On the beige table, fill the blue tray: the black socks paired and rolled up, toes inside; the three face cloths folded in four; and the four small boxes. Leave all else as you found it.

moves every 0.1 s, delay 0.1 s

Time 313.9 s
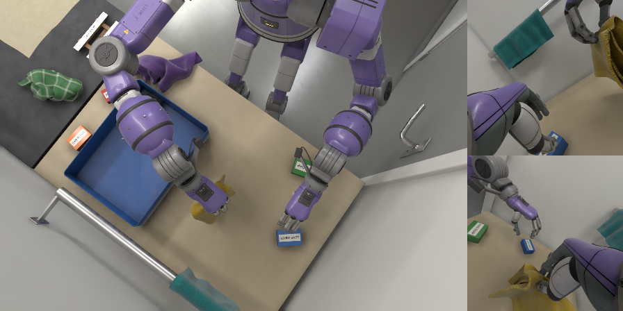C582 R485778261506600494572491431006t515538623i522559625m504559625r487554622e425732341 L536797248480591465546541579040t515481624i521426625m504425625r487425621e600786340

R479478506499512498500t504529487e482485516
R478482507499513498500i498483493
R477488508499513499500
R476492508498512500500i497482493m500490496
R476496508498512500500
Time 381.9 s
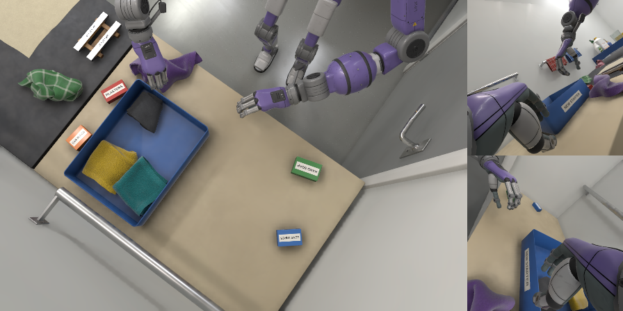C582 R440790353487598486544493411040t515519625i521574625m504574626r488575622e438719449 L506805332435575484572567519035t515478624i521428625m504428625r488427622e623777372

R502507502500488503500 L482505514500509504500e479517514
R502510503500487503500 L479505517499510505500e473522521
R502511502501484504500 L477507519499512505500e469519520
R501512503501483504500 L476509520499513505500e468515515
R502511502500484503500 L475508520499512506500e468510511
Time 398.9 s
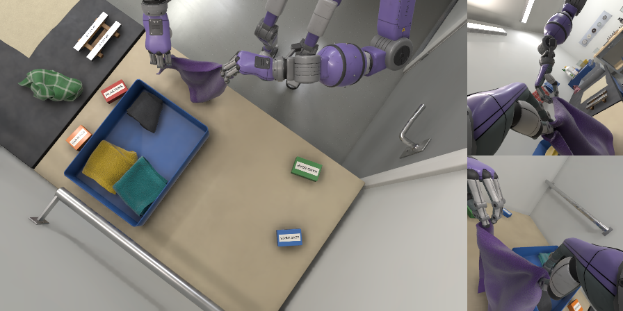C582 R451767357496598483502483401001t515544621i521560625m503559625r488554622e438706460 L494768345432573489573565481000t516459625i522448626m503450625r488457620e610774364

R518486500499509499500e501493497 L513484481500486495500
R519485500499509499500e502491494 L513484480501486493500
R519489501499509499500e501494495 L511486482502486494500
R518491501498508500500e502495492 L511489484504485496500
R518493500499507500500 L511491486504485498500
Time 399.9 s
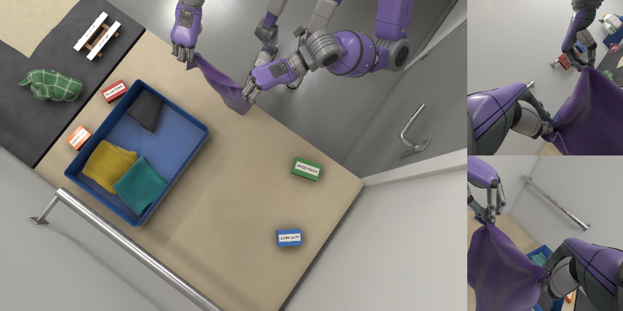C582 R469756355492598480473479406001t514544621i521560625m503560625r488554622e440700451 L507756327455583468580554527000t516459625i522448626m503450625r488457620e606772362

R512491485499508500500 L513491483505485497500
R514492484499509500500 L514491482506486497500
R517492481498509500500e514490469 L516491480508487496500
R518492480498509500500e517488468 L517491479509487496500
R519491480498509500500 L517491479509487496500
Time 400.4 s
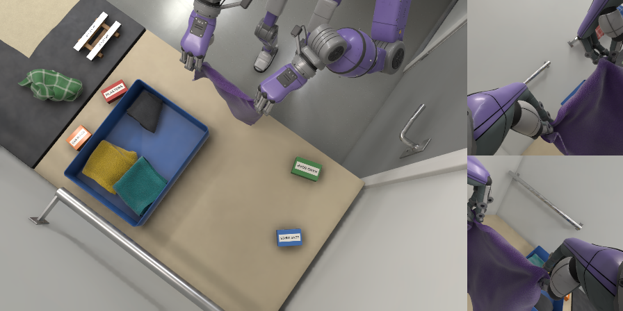C582 R476751346489597480458477412001t514544621i521560625m503560625r488554622e446696437 L515751317470590467571544555000t516458625i522448626m503450625r488457620e602768358

R519490480498509500500 L517490479509488495500
R519491480499509500500 L518490479509488495500
R518493481499509501500 L517492480508488496500
R512496488 L511495488505492498500
R504499496499502500500 L503498496
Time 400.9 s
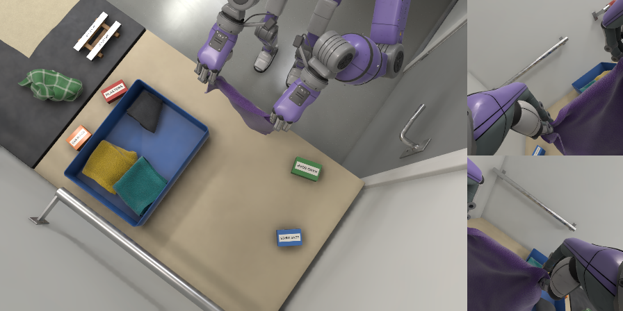C582 R486746335485597479444474421001t513544621i521559625m503560625r488554622e457692420 L525746306484596478558527576000t516458625i522448626m503449625r488457620e598760352

hold
hold
hold
R500500500
hold
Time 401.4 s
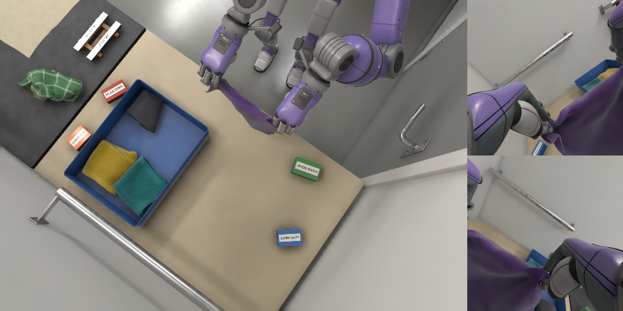C582 R487746334485597479443474422001t513544621i521559625m503560625r488554622e458692419 L526746305485597479557526578000t516458625i522448626m503449625r488457620e597759352

hold
hold
hold
hold
hold
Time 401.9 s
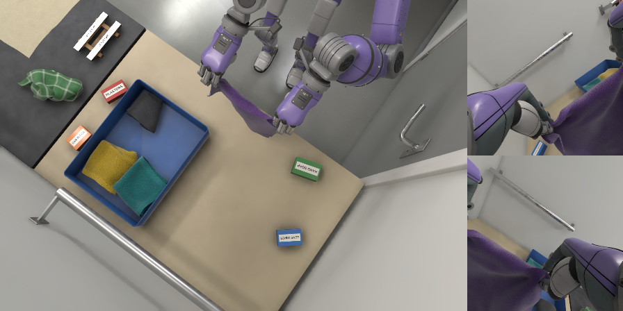C582 R487746334485597479443474422001t513544621i521559625m503560625r488554622e458692419 L526746305485596479557526578000t516458625i522448626m503449625r488457620e597759352

hold
hold
hold
hold
hold
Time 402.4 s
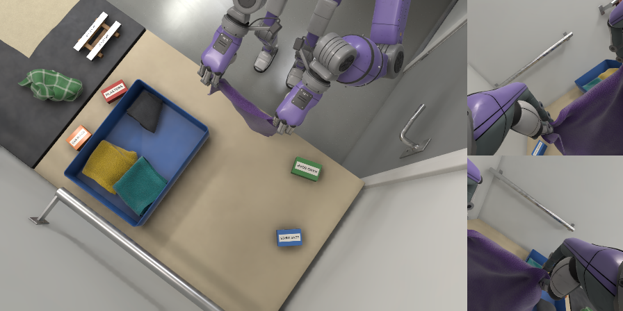C582 R487746334485597479443474422001t513544621i521559625m503560625r488554622e458692419 L526746305485596479557526578000t516458625i522448626m503449625r488457620e597759352

hold
hold
hold
hold
hold
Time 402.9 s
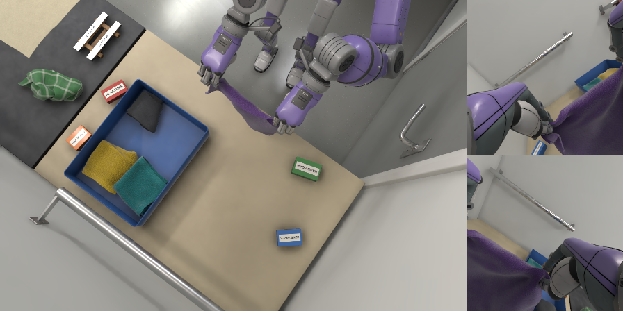C582 R487746334485597479443474422001t513544621i521559625m503560625r488554622e458692419 L526746305485596479557526578000t516458625i522448626m503449625r488457620e597759352

hold
hold
hold
hold
hold
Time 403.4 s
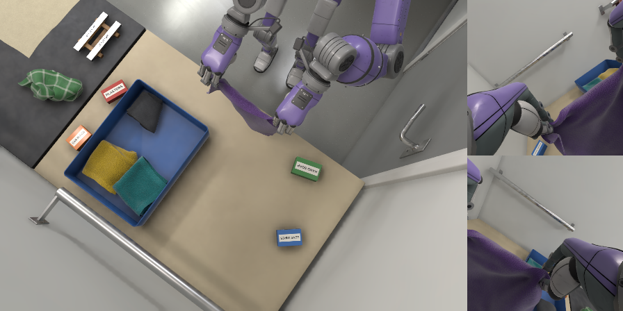C582 R487746334485597479443474422001t513544621i521559625m503560625r488554622e458692419 L526746305485596479557526578000t516458625i522448626m503449625r488457620e597759352

hold
B502500500
B510498502
B523496505
L498501498501500499500 B536495507
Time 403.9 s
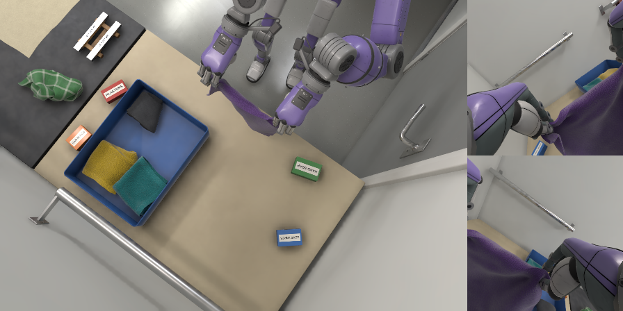C582 R487746334485596479443474422001t513544621i521559625m503560625r488554622e457692417 L526746305484596479557526578000t516458625i522448626m503449625r488457620e597759350

L497503496 B547494509
B555492511
B561491512
Ri499483493 B562491512
B561492512
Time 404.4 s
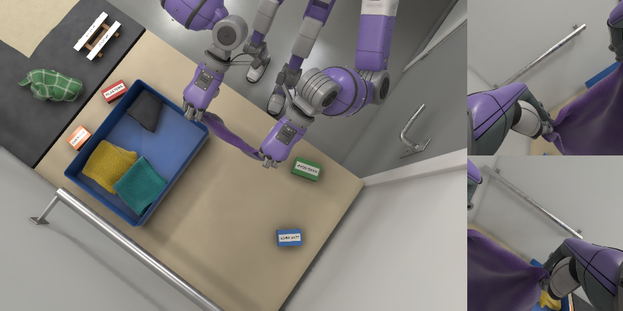C582 R477746312485596478445474420001t513544621i521559625m503560625r488554622e443692393 L517746285486597479554526580000t516458625i522448626m503449625r488457620e585759331

L500500499 B556492512
B551493511
B540494508
B529496505
B516498503
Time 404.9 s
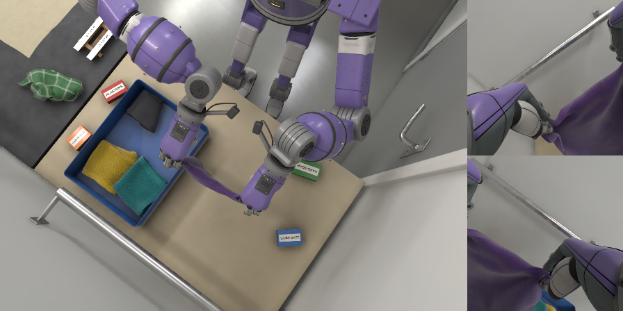C582 R464746281487597478449474418001t513544621i519559625m503560625r488554622e428692364 L505746255487597479551525582000t516458625i522448626m503449625r488457620e572759308

hold
hold
hold
hold
hold
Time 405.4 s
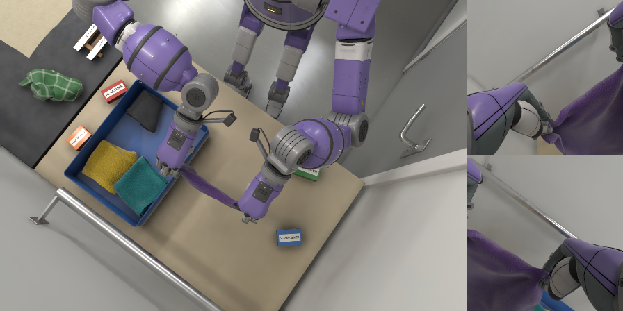C582 R463746278486596477450474418001t513544621i519559625m503560625r488554622e427692360 L505746253487597478550526583000t516458625i522448626m503449625r488457620e571759304

hold
hold
hold
hold
hold
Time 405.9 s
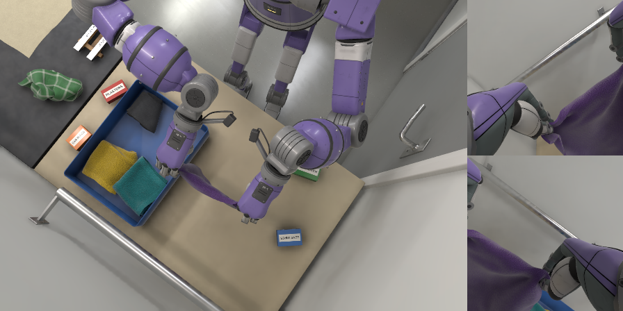C582 R463746278487596477450474418001t513544621i519559625m503560625r488554622e427692360 L504746253487597478550525583000t516458625i522448626m503449625r488457620e571759304

hold
R507506504500501500500 L506502503500501500500
R514512508501502499500 L512505506501501500500
R520518511502502499500 L518507507501502499500
R524522513502502499500 L521508509502503499500
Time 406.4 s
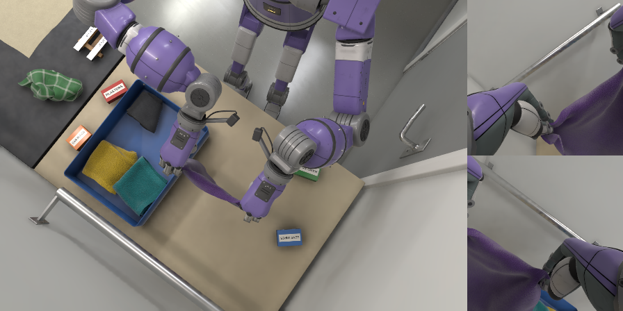C582 R465749279487597478448475418001t513544621i519559625m503560625r488554622e428693358 L507747254487597479551525582000t516458625i522448626m503449625r488457620e573760305

R526524514501503499500 L524509510502503499500
R525523514501503499500e516506484 L523509510501503499500
R525524514502503499500 L523509510501503499500
R524524514503502499500 L522510510502502499500
R520527513503502499500 L518513510503502498500
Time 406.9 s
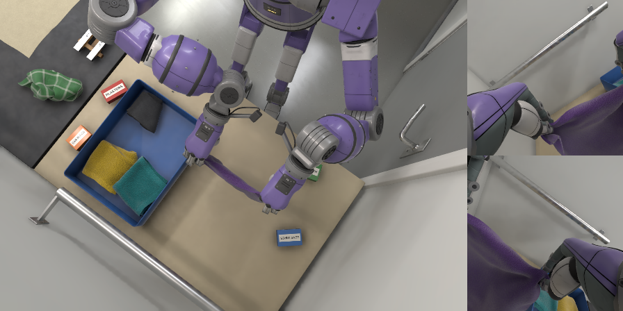C582 R479761287488597482444478420001t513544621i519559625m503560625r488554622e435697350 L519752259487597481556523580000t516458625i522448626m503449625r488457620e585764310

R515530513503501498500 L514517511503501498500
R509524509 L509516509503500498500
R504516506501500499500e504507496 L505511506
R502508503 L502506502
hold
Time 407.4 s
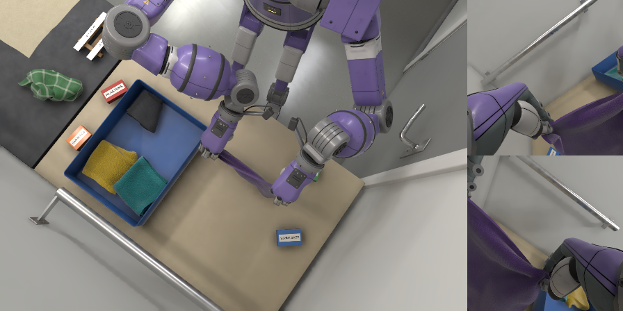C582 R486774293490598485442482420001t513544621i519559625m503560625r488554622e439704345 L525759264490598486558518580000t516458625i522448626m503449625r488457620e592768315

R500501500501500500500
hold
hold
hold
hold
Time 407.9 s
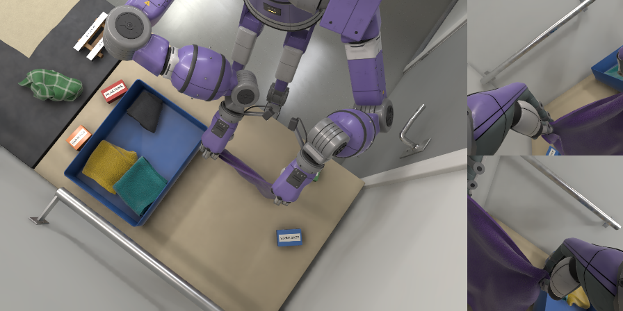C582 R486775293490599486442483420001t513544621i519559625m503560625r488554622e440704344 L526760264490598486558517580000t516458625i522448626m503449625r488457620e592768315

hold
hold
hold
hold
hold
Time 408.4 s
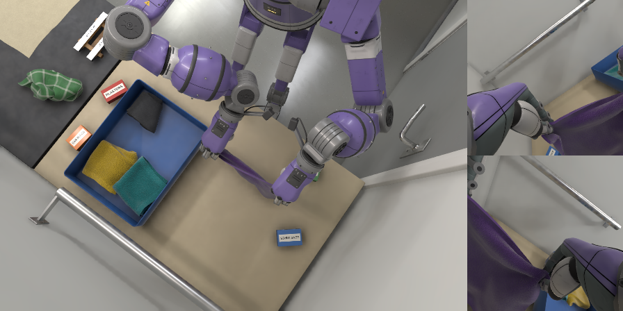C582 R486775293490599486442483420001t513544621i519559625m503560625r488554622e440704344 L526760264490598486558517580000t516458625i522448626m503449625r488457620e592768315

R498505497 L498504497501500499500
R496511493501500499500 L495509493
R494517489502500498500 L492513489501500499500
R491519486 L490515486502500499500
R490518485501500499500 L489514484
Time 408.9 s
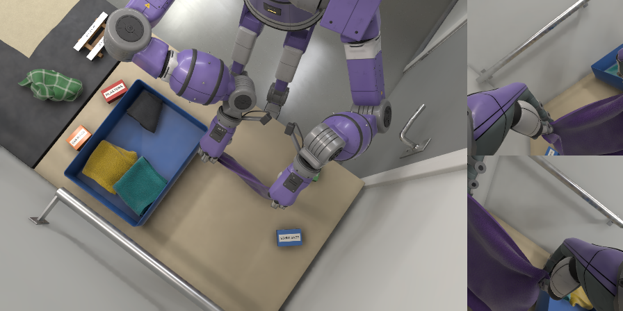C582 R485779290491599488442485420001t513544621i519559625m503560625r488554622e439707344 L524763261491599487558516580000t516458625i522448626m503449625r488457620e590769315

R489516484 L488514483
R488515484e501507499 L487514482500500499500
R488513483 L486514482
R488513483 L487513481499500500500
R488515484 L486514482499500501500
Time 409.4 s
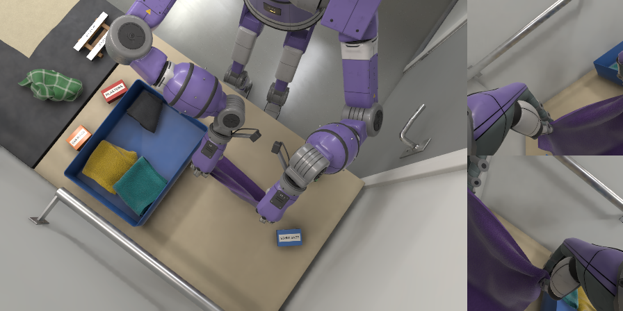C582 R479787281492599489442486420001t513544621i519559625m503560625r488554622e439712344 L517771252492599489558513580000t516458625i522448626m503449625r488457620e584769313

R488513484498500501500 L487513482498500502500
R488513484498500502500 L487514482
R489513485497500502500 L487514482497500502500
R489514485497500502500e500519500 L487514482497500502500
R489514485497500502500 L488515483496500502500
